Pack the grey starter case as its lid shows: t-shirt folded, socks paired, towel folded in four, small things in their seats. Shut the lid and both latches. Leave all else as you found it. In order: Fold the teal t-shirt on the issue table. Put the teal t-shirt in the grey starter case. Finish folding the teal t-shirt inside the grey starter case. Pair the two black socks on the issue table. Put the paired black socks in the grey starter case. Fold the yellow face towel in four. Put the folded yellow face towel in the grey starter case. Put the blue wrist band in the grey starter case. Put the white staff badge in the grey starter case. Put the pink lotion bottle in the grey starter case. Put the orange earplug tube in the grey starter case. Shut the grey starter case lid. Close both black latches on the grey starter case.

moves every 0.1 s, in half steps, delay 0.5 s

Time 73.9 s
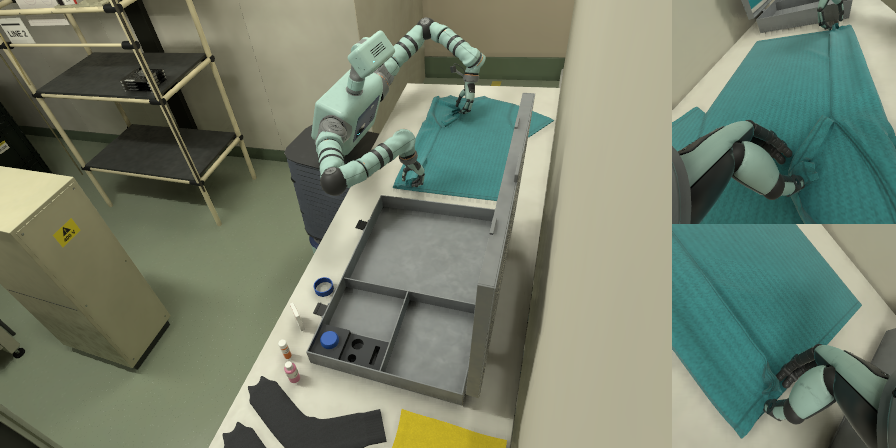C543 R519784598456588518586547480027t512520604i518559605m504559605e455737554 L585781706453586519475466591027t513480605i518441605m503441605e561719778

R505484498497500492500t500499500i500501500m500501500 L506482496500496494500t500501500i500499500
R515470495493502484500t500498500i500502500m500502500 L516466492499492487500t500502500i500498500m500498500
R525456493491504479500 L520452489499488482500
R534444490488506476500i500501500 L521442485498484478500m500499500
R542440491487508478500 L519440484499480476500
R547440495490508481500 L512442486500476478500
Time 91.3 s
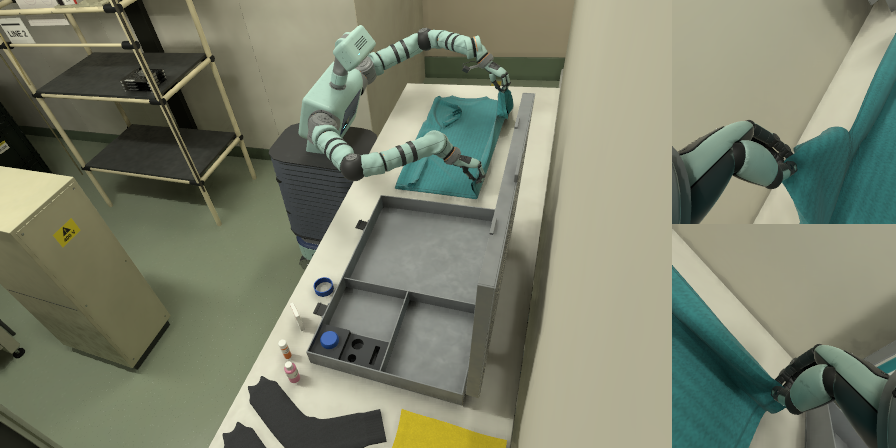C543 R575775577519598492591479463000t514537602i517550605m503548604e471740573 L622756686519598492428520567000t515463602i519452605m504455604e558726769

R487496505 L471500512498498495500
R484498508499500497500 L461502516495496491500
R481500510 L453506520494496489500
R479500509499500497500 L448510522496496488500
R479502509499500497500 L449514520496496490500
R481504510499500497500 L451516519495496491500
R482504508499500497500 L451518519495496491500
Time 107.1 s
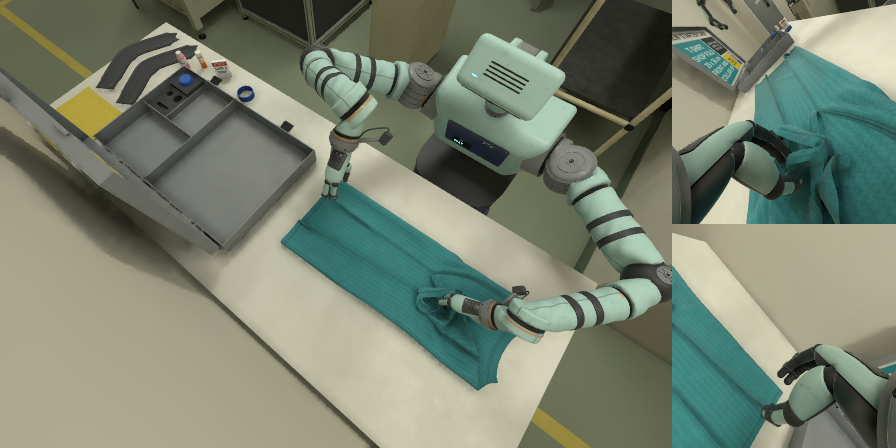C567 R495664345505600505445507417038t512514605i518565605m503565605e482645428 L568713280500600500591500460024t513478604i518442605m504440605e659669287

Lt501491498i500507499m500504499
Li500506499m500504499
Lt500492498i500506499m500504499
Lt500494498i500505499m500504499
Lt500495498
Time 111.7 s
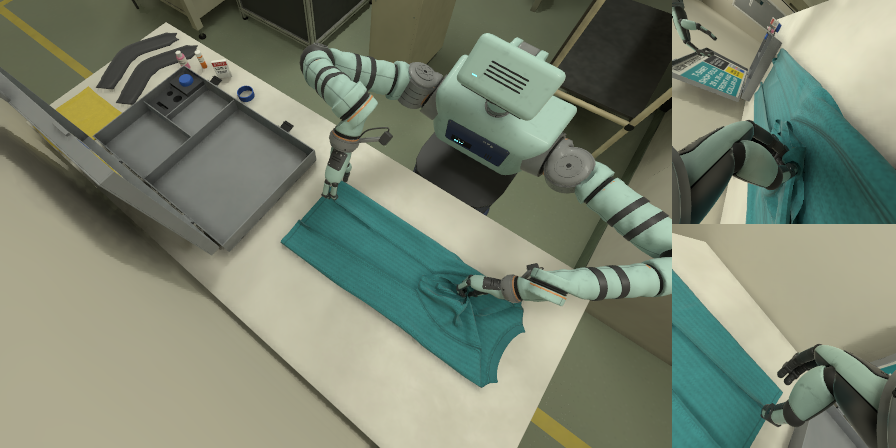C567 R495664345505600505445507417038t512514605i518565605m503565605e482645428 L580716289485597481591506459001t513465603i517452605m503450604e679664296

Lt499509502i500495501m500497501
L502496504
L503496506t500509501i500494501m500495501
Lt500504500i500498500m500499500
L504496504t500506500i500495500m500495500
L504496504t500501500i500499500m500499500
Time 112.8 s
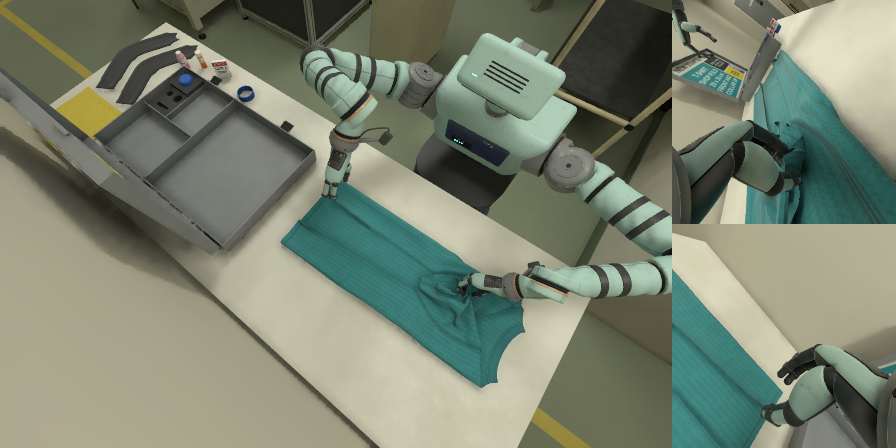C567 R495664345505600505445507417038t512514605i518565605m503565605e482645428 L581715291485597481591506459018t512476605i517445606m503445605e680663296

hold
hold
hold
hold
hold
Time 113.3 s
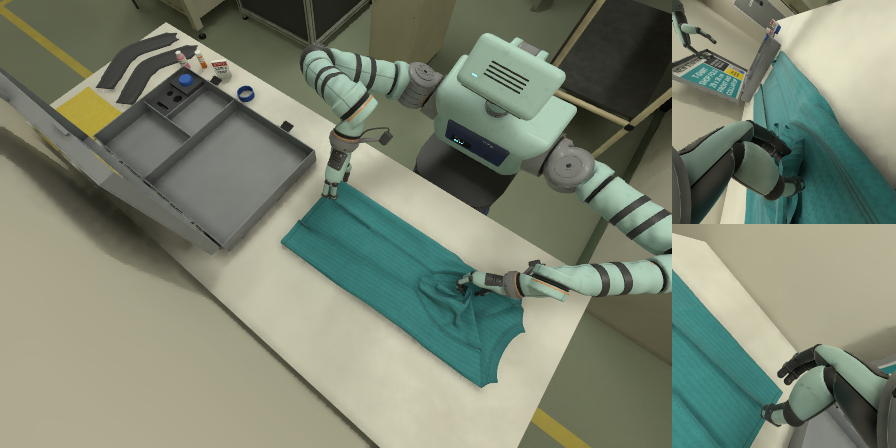C567 R495664345505600505445507417038t512514605i518565605m503565605e482645428 L581715292485597481591506459030t512482605i517439606m503439606e680663297

L501478506504498498500t501502500i500499500m500499500
L503456508506496497500
L501436506509492495500t500503500i500498500m500498500
L498422504513490493500t500502500
L492418497513488493500
L487418491511486493500
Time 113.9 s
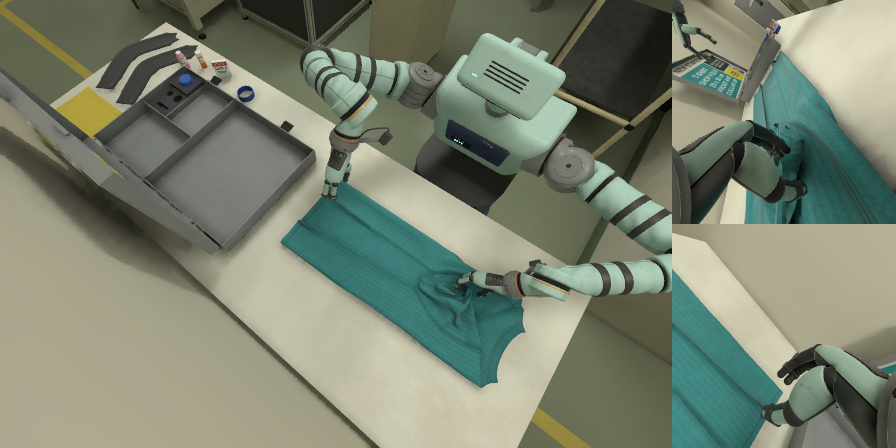C567 R495664345505600505445507417038t512514605i518565605m503565605e482645428 L582715292485597481591506459039t512486605i517435606m503435606e681663297

L482420482511486493500e462488482
L476424476511486495500e452488479
L473428469509486495500e446488479
L473434465509486495500
L477448472506488497500
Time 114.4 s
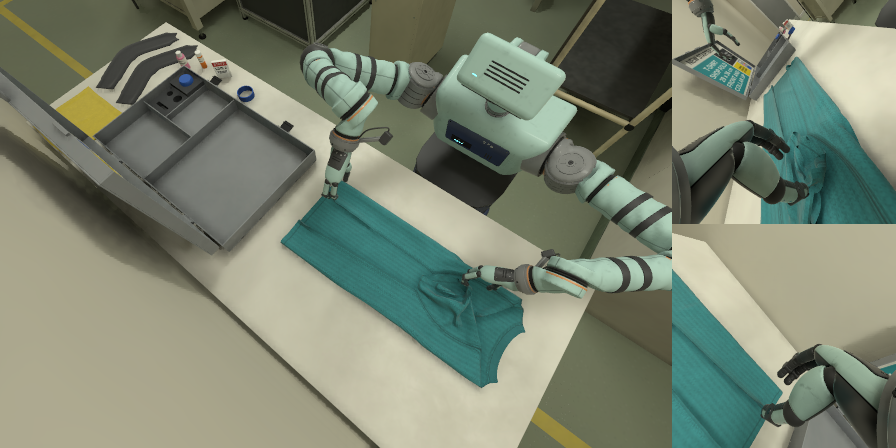C567 R495664345504600505445507417038t512514605i518565605m503565605e482645428 L581698292491599489594505468044t513489605i517433606m503433606e679659297

L484466480502492498500
L493482491500496498500
L498492500
hold
hold
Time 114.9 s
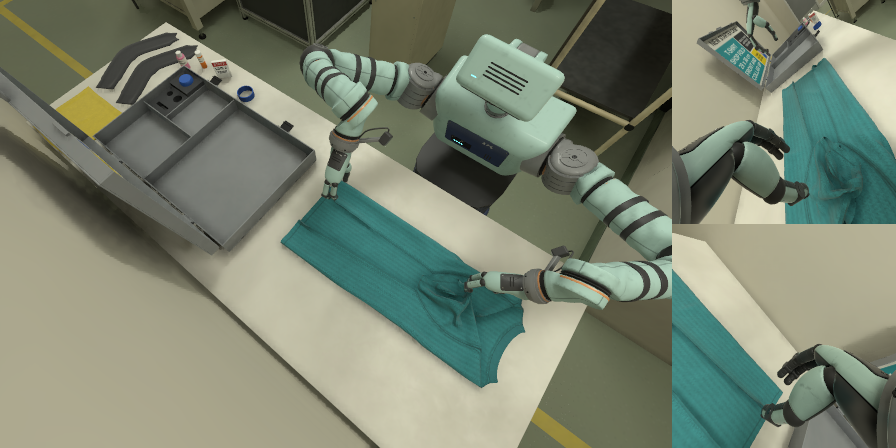C567 R494664345504600505445507417038t512514605i518565605m503565605e481645428 L575678285499600499598501481044t513489605i517433606m503433606e667655292

hold
hold
hold
hold
hold
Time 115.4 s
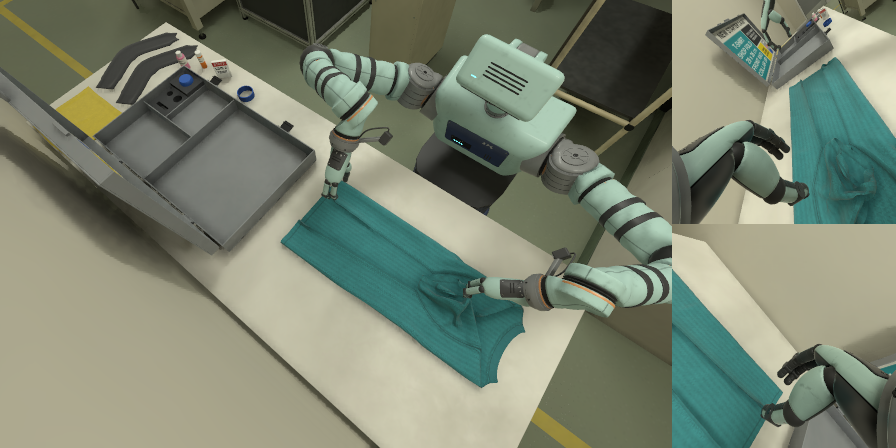C567 R495664345505600505445507417038t512514605i518565605m503565605e482645428 L572674282500600500599500485044t513489605i517433606m503433606e663654291

hold
B503493492
B509480477
B515467462
B518457451
B520451446
B520453447
B517460454
B513471466
B507485483
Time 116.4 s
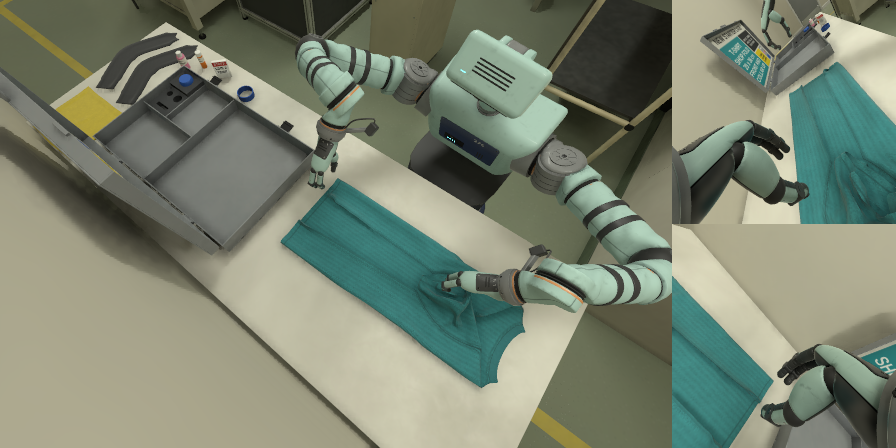C567 R483664355504600505439507421038t512514605i518565605m503565605e473646439 L556674287499600500598501478044t513489605i517433606m503433606e645654290

hold
hold
hold
hold
hold
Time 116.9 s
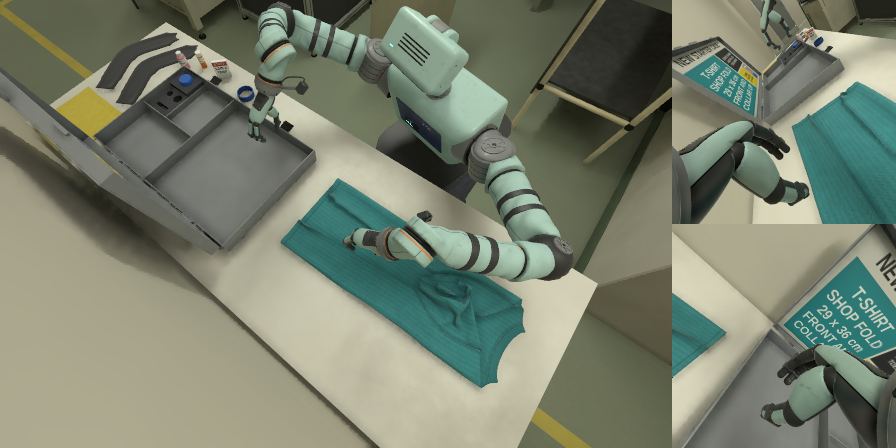C567 R448665388506600504427507432038t512514605i518565605m503565605e455645472 L509674309501600500593499462044t513489605i517433606m503433606e598654296

hold
hold
hold
hold
R520502498500506502500 L479500510500496500500
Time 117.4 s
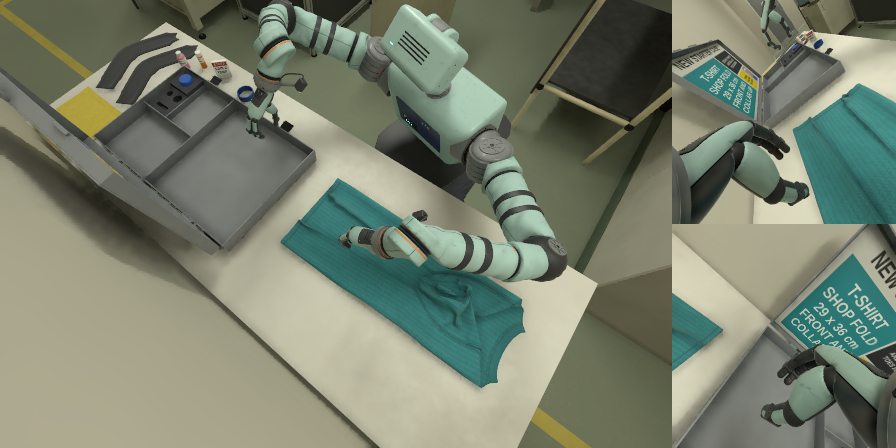C567 R447664390506600504426507434038t512514605i518565605m503565605e454645474 L506674310500600500592500460044t513489605i517433606m503433606e596654296

R543510494498512502500t500499500m500501500 L454502520500492500500t500499500
R561518490498518502500 L435508528500488500500
R576524487498522504500i500501500 L420514532500486500500t500498500i500501500m500501500
R580532486498524504500 L414520534500486502500t500499500
R580540486500526504500 L416526534500486502500
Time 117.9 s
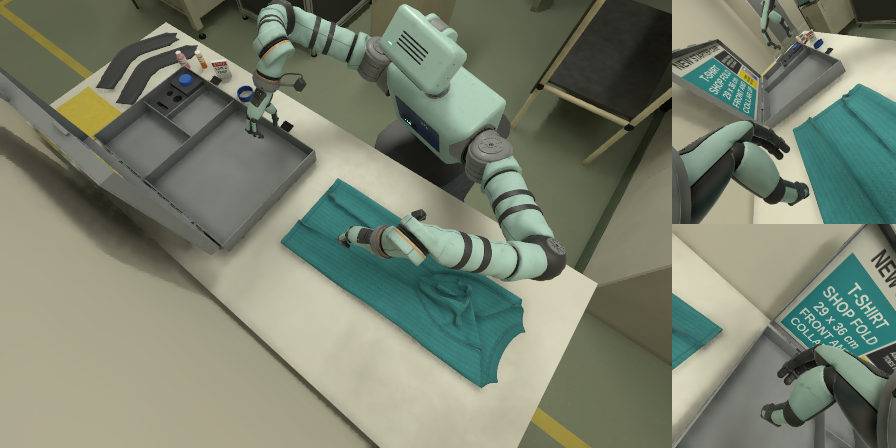C567 R447664390506600504426507433038t512514605i518565605m503565605e454645474 L506674310500600500592500460044t513489605i517433606m503433606e596654296

R576546485500526504500 L418532536500486502500
R572552485498526502500 L422540537498488502500m500501500
R568560485498526502500 L426548535498490502500
R562568486500528502500e516500419 L430554535500492502500
R552574487500526500500e521498426 L438560534
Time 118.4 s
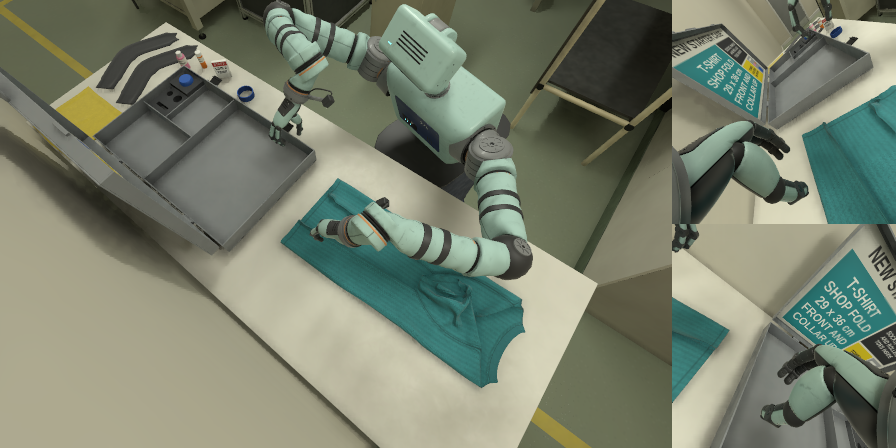C567 R463671387503600501415503448039t512513605i518565605m503566605e455643466 L488678317501600500596499471042t513488605i517433606m503433606e578655297

R543580490500526500500e519512428 L447566533
R535584493498524500500e517522433 L457574530
R527584493498520498500e514526441 L467578525
R518566496500516498500 L478562516
R510546499500510500500 L489542509
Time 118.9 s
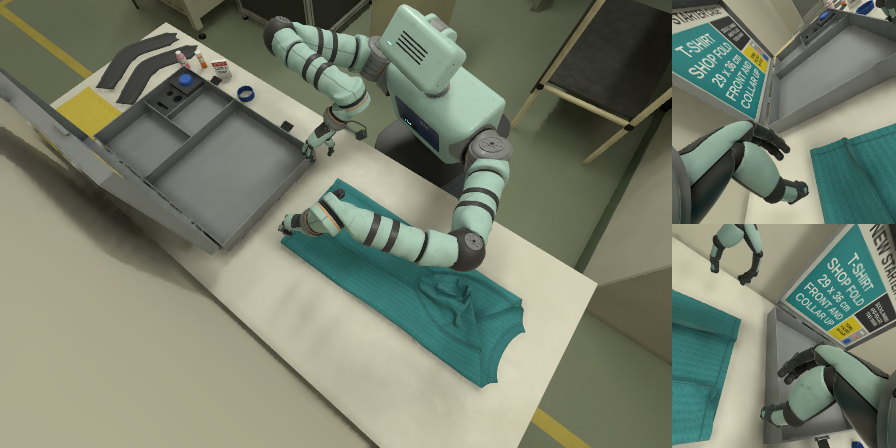C567 R482687382500600500404500472040t512513605i518566605m503566605e458640446 L466691327502600500598499480041t513488605i517434606m503434606e559659303

R506522501 L495520508
hold
hold
hold
hold
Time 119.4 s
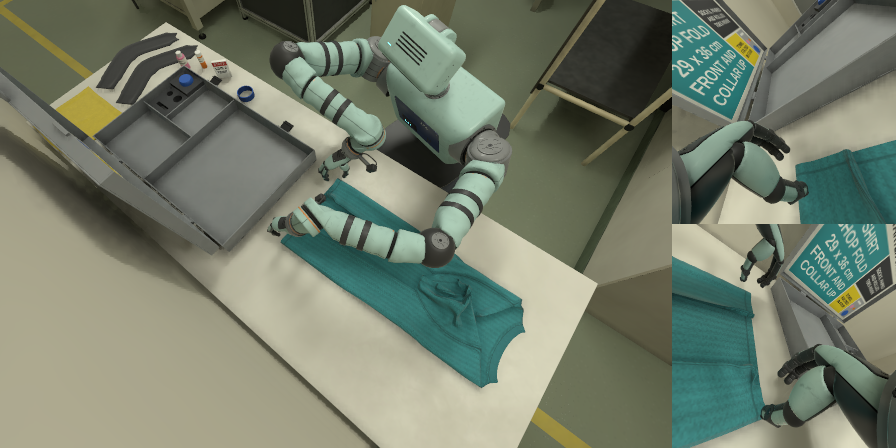C567 R490710379500600500400500492040t512513605i518566605m503566605e462645429 L455710333501600500598499481041t513488605i517434606m503434606e548669308

hold
hold
hold
hold
R498502502500506498500 L502502502
R496506504500510496500 L500506504498504498500
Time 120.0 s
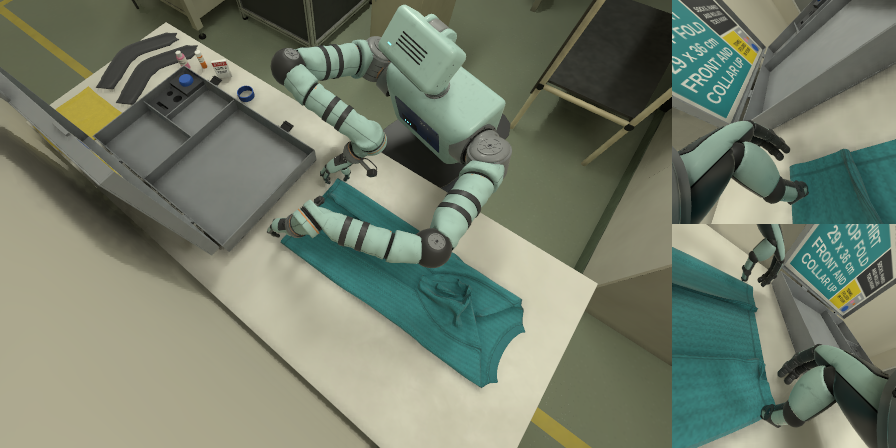C567 R491713379500600500400500494040t512513605i518566605m503566605e463647427 L454713334500600500598500481041t513488605i517434606m503434606e548671308

R495512506498512496500 L495512506498508496500
R493516505499514494500 L495516508499508494500e481506514
R495518506501514494500 L497518506499506494500
R497516506501510494500 L498516504498504496500
R498518502499506494500 L500516504498502496500
R500518502498502496500 L500516502498500496500
R500514502500500498500 L502514502498500496500
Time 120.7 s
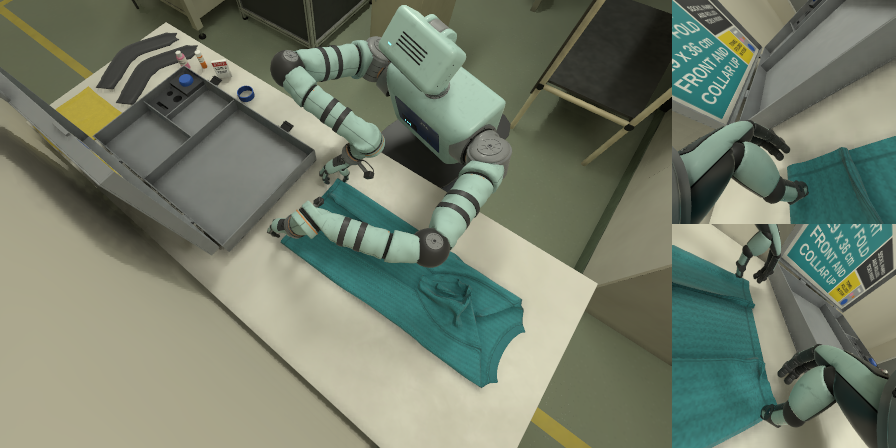C567 R490714379502600500400502499040t512513605i518566605m503566605e462649427 L454714334502600500598498479041t513488605i517434606m503434606e546672309

R502508502500500498500 L502508502
L502502502
Rt501499500
Li501501500
hold
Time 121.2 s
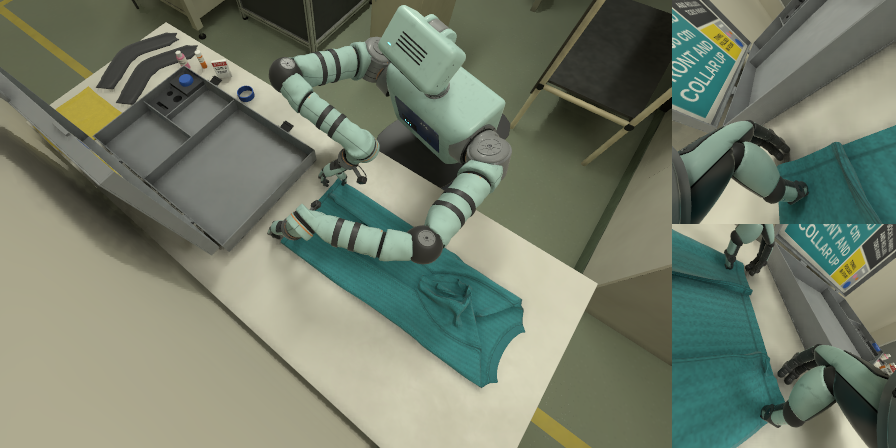C567 R489721380508600499401508509040t512513605i518566605m503566605e459654428 L453721335507600498596493475041t513488605i517434606m503434606e543674311

Rt500502500i500498500m500498500 Lt500498500i501503500m500502500
R502504500t500506499i500497500 Lt500494499i500504499m500502499
R504504500t501512498i499492499m500496499 L506502501t501487498i500508499m500505499
R506504501t501519496i499487498m500494499 Lt501481496i499513498m500507499
R508504501t501518496i500486498m500494499 L506500499500500500500t502482496i499512498m500507499
R506502501500500500500t502518494i500487497m500492498 L506498499t502482494i500513496m500508498
R506502501t501513496i500490498m500493499 L506498501t501488496i500509497m500507498
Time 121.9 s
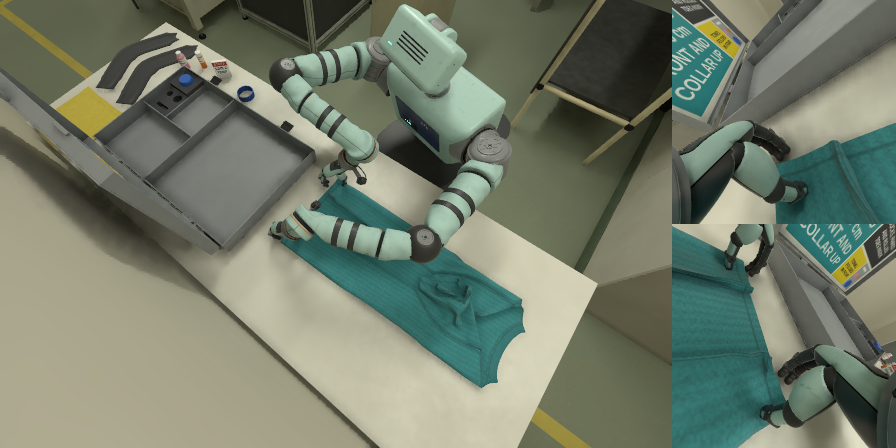C567 R489721380508600499401508509039t513513605i518566605m503565605e459655428 L453722335508600498596492475040t513487605i518435606m503435605e543674312

R506500503500498502500m500494499 L506498501500500502500t500494499i500505499m500505499
R506498503t500506499i500494499m500496500 L506496501i500504500m500504500
R506500501t500504500m500497500
R506500501t500503500m500497500 L506498501t500495499i500506499m501504500
R506500503t499502500i500495499 Lt500497500i500505499
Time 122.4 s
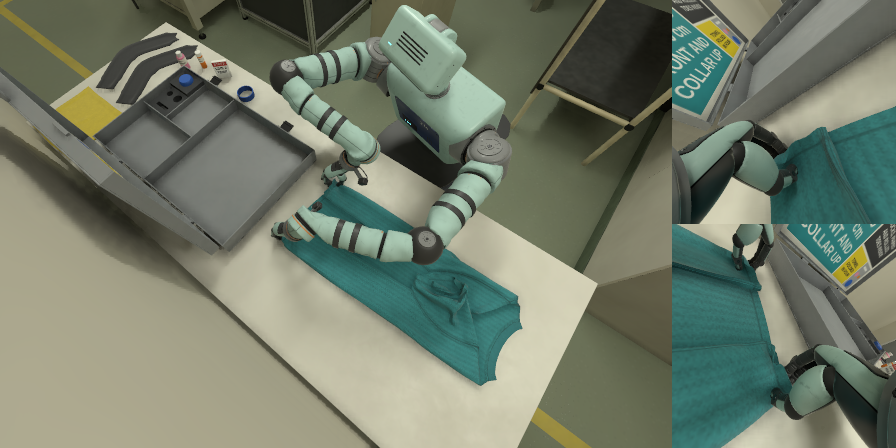C567 R490722380508600499401508509004t514536599i517550603m503556603e459655427 L454722335508600498596492475005t514465600i517450602m503445603e544674311

R506500501502500502500t499503500i500493499m500497500 L506498499500500502500t500495498i499506498m500504499
R506502501t500505499i499492498m500496500 L506500499t500492497i499508497m500505498
R506502501t500508497i499490497m500495499 L506500501t501490496i499510497m500505498
R506502503t501512495i499487495m501493498 L506500501t501487495i500511496m500506498
R506502503t501513494 Lt501486494i500512495m500506498
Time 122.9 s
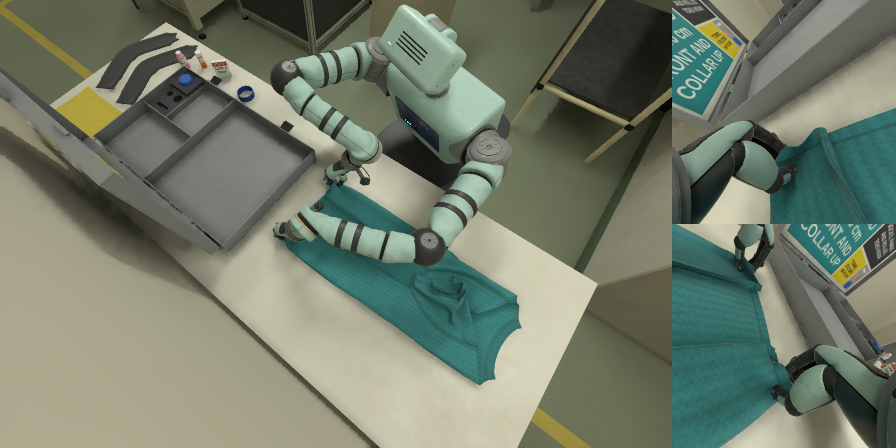C567 R491722380507600499401507508001t515537600i518550604m503552604e460655426 L455722335507600498596493475002t514465601i518451604m504449604e545674310

R506502501i500486494 L504500500502500500500m500506498
R506504501500500502500t501514493m500494497 L506500499t501485494i499513495m500507498
R508504501i499485494 L506500499500500502500
Rt500514494m500493497 L506500499
Lt502484493i499514495m501507497
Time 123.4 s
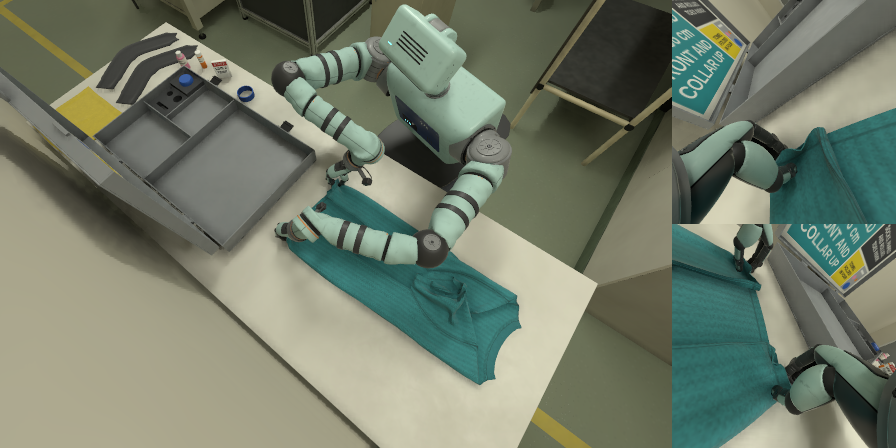C567 R492722380506600499401506508000t515537601i517550605m504549604e461654425 L456722334506600498597494475001t514464601i518451604m503451604e547674309

hold
Li500515494m501508497
Ri499484494
Rt501514493 Lt502483492
R502502502 L502500502m500508496
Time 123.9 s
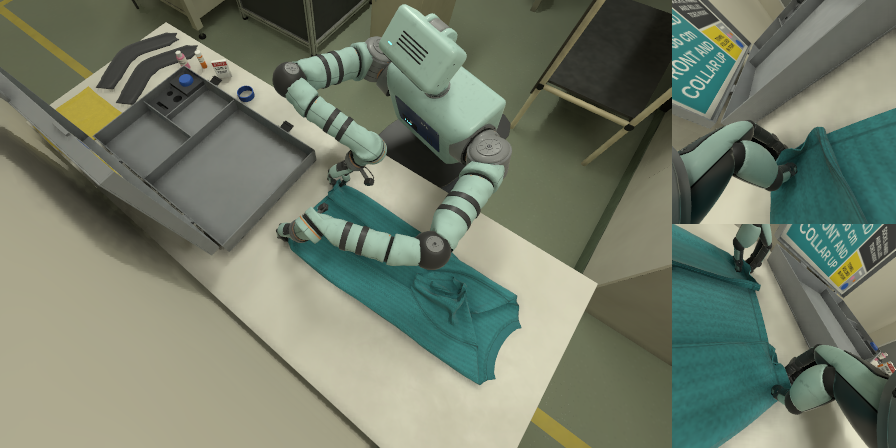C567 R493722380505600499400505508000t515538601i518550605m504549604e462654423 L457722334505600498597495475000t514464602i517451605m503451605e548675308

R506492501t501515493m500493497 L504490500502500502500
R508476497500498502500 L508474497504500504500
R513456493i500484493 L515454491503500508500i498515494
R519442490498496504500m500493497 L519440490503500510500
R523438488 L523436488503500508500
R521438486498496502500i500483493 L524438484t502482492
R522440484496496500500 L522440482
R524442482496496498500 L524442482500502500500
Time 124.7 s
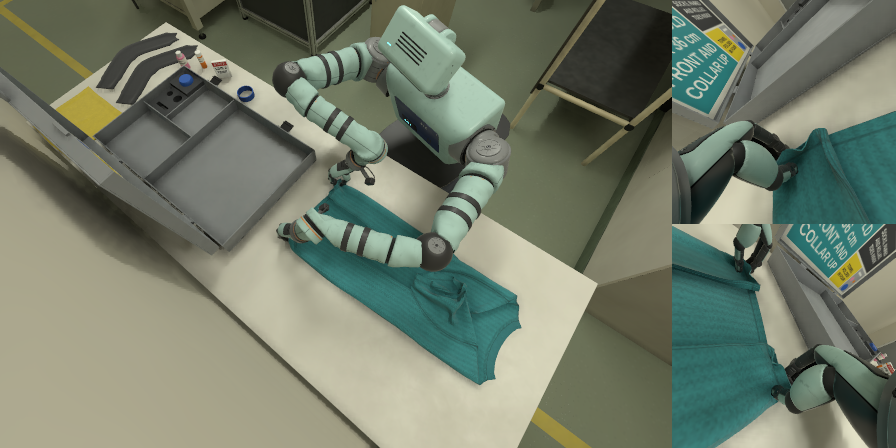C567 R494720379505600499400505508000t514538602i517550605m503548604e463653423 L458720333503600500597497475000t514465602i518452605m503452605e550674307

R526444480496496496500t501516492 L528444483498502498500i501516493
R530446481495494493500 L530444481498502496500m501508496
R532446479495494493500 L532446479498504496500
R530448479495494493500 L532446479498504498500
R530448477493494491500e513492493 L532448477t503481491e524476496
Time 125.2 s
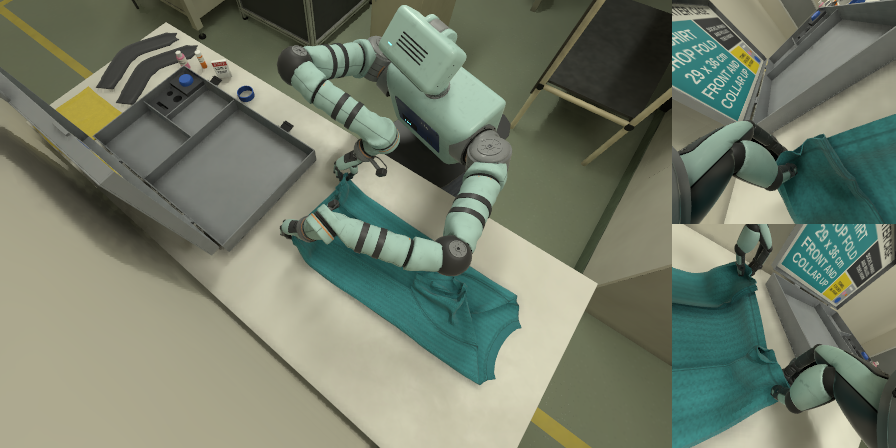C567 R499704375503600497400503504000t515537602i517550605m503547604e469641422 L463704329498600502597503475000t513465603i515452605m503453605e557667302

R532450477493494491500 L533448475498502500500e524478496
R534452477493494493500 L535450475498504498500e524484496
R537452475492494495500 L537452475500504498500e524486496
R537454473493496493500 L539454474e524486496
R537456473493496493500 L539454472500502500500e520484498
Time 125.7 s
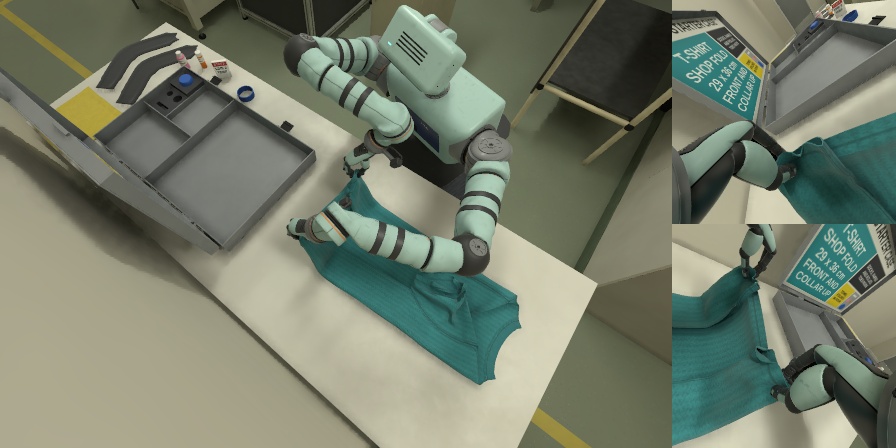C567 R507689368508599493400508499000t515537602i517550605m503547604e474633421 L471689323499600500596501472000t512465603i513452605m504453605e564660300

R530466479494494495500 L530464479500504500500
R523474486494496495500 L521474486
R511486495 L513486493
R502494500
hold
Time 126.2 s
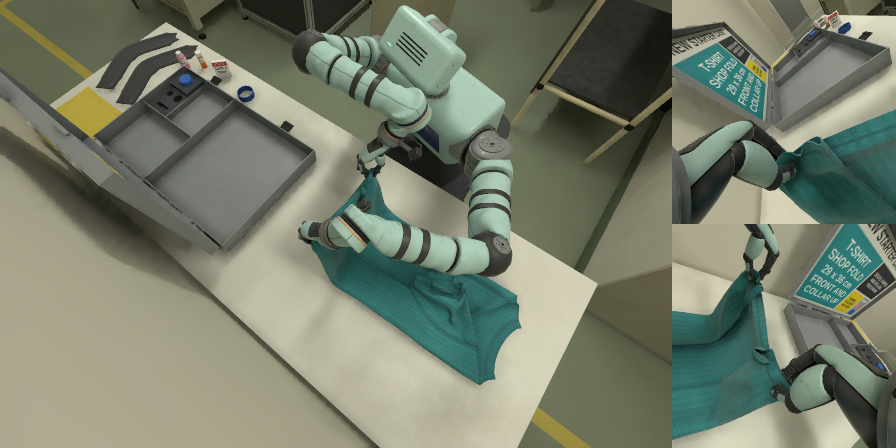C567 R517676360515598488401515493000t515537602i517550605m503547604e481629418 L481676315500600500595500469000t513465603i514452605m504453605e572654299

hold
hold
hold
hold
R500498504
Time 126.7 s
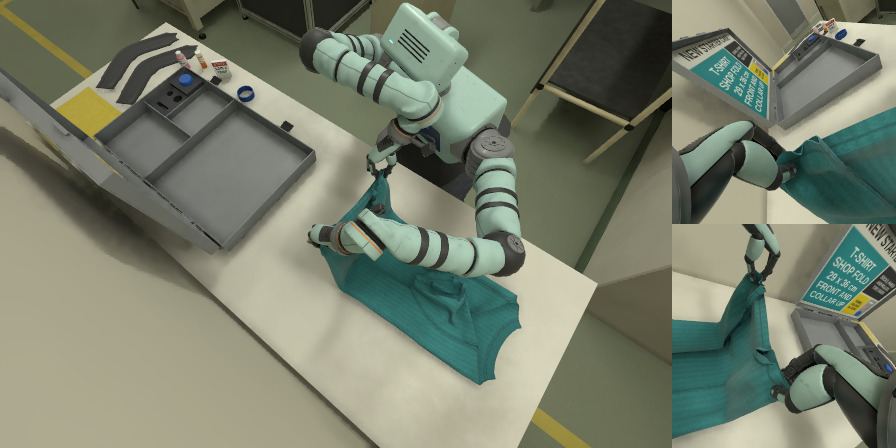C567 R522670356519597485402517490000t515537602i517550605m503547604e484627417 L486671310500600500595500468000t513465603i514452605m504453605e576652299

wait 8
B499503500
B497511500
B495520500
B492529500
B489538500
B487546500
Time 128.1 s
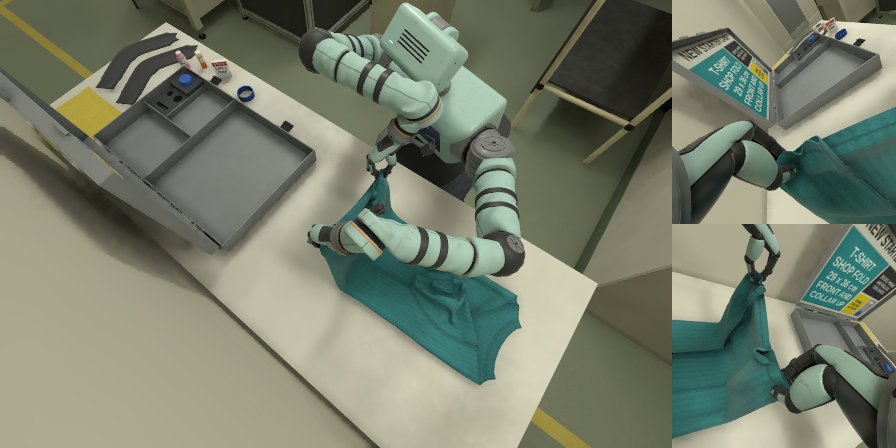C567 R522671357519597485402517490000t515537602i517550605m503547604e484627417 L486671310500600500595500468000t513465603i514452605m504453605e576652299

B486553500
R502498500 B485558500
B484561500
B483564500
B482565500
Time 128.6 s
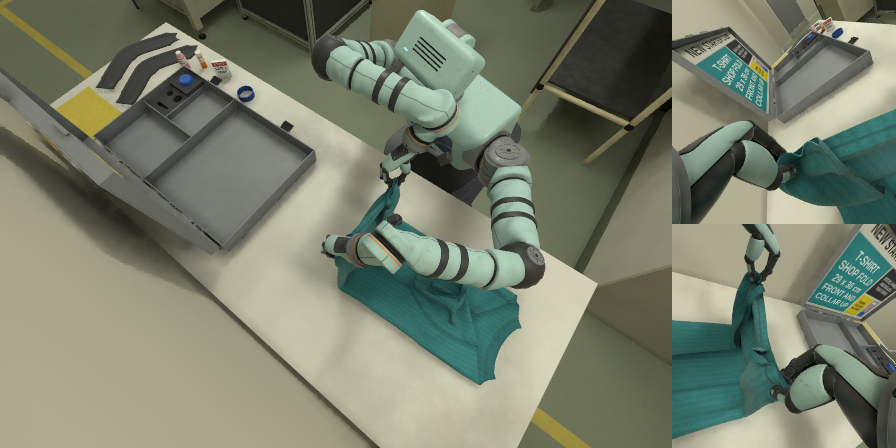C567 R532671349519597484402518490000t515537602i517550605m503547604e495627408 L496671303500600500595500468000t513465603i514452605m504453605e587652290

B482563500
B483561500
B485558500
B486552500
R498498504500498500500 B487545500
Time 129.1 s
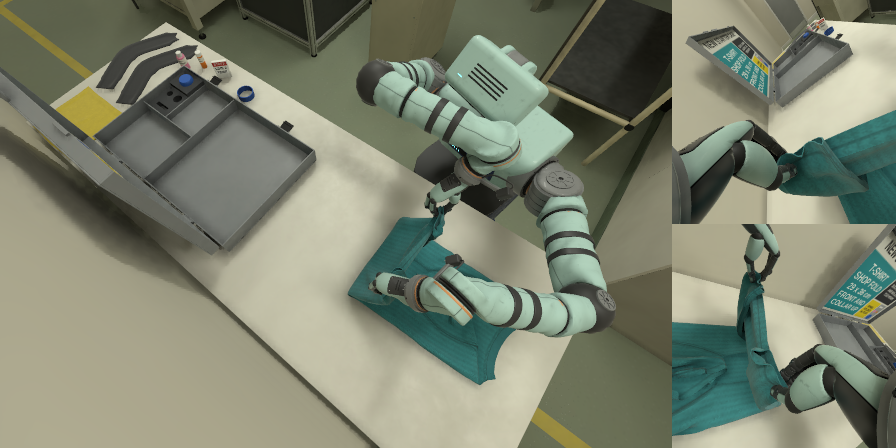C567 R556671330519597485402518490000t515537602i517550605m503547604e521627388 L520671284500600500595500468000t513465603i514452605m504453605e612652269

B490538500
B492530500
B494521500
B497511500
hold
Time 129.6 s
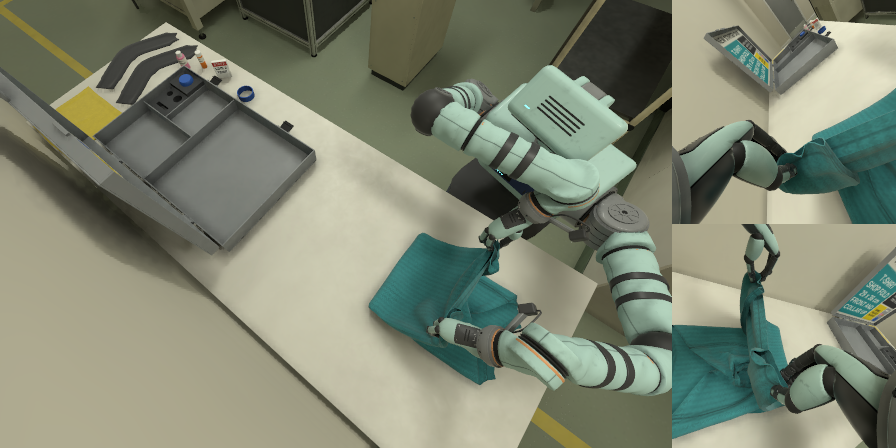C567 R586671306519597485402517490000t515537602i517550605m503547604e547627367 L550671260500600500595500468000t513465603i514452605m504453605e639652248

hold
hold
hold
hold
hold
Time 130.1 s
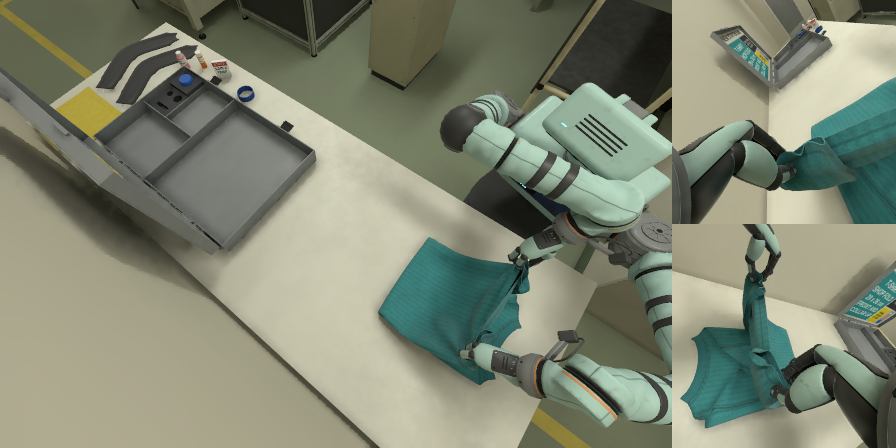C567 R598671297519597485402517489000t515537602i517550605m503547604e558627358 L562671250500600500595500468000t513465603i514452605m504453605e650652239

hold
hold
hold
hold
hold
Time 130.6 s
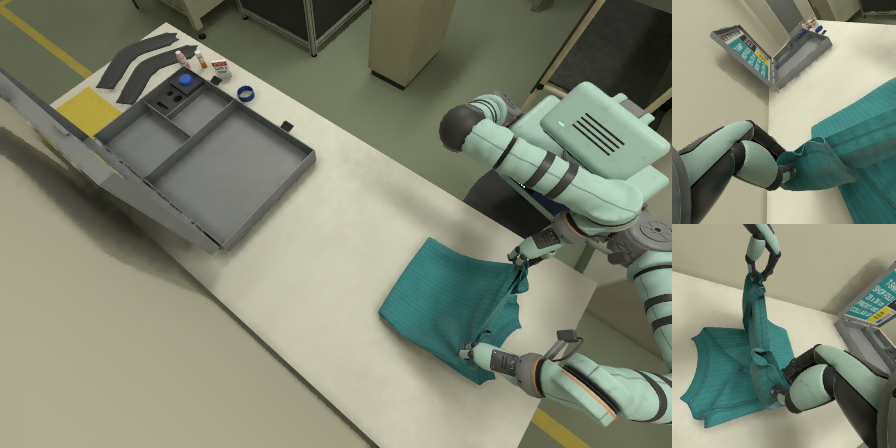C567 R597671297519597485402517489000t515537602i517550605m503547604e559627357 L561671251500600500595500468000t513465603i514452605m504453605e651652239

Re491520489
Re482544478
Re483554472
Re487554473
Re492544477
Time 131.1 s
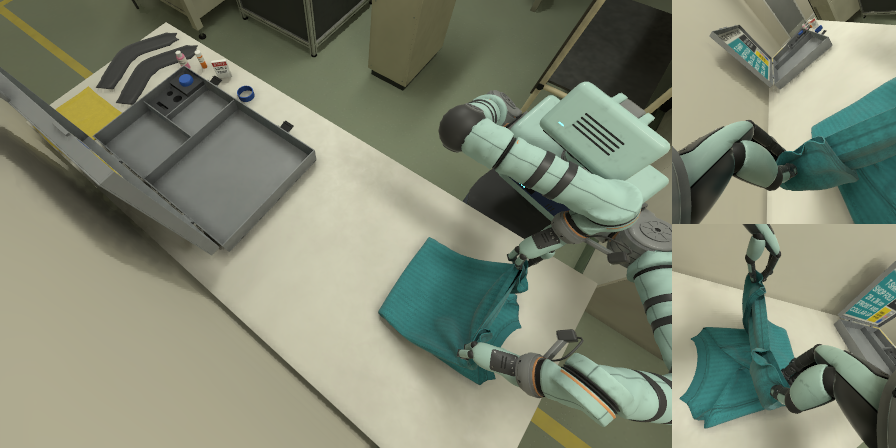C567 R597671297519597485402517489000t515537602i517550605m503547604e559627357 L561671251500600500595500468000t513465603i514452605m504453605e651652239

R502498504e494538481 L502496504
R495490508 L497488510500500502500
R487478513498498498500 L488478515499500506500
R476464522494494497500 L478464524501498512500
R465456531494492497500 L469454531500498516500
